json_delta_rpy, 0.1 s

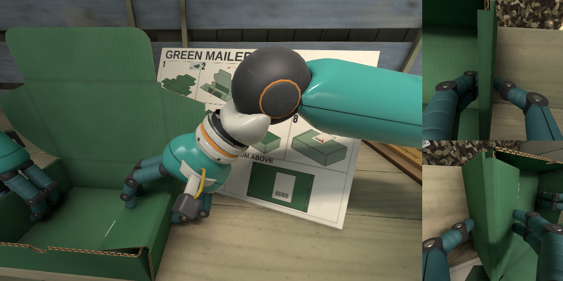R 394 -15 832, 25 54 -80, 33 73 60, 56, tips 0 -36 145, 12 37 146, -12 37 146. L 488 192 805, -3 -7 -100, 42 90 -8, 3, tips 0 8 142, 12 -13 146, -12 -13 145. Base. Head -20 30. Camera 193 -31 1059, 81 -30 -50, -34 -94 0

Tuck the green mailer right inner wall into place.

{"right": {"position": {"x": 0.8, "y": 0.9, "z": -3.9}, "rotation": {"roll": -3.6, "pitch": 1.7, "yaw": -0.1}, "grip": 0.37}, "left": {"grip": 0.00}}
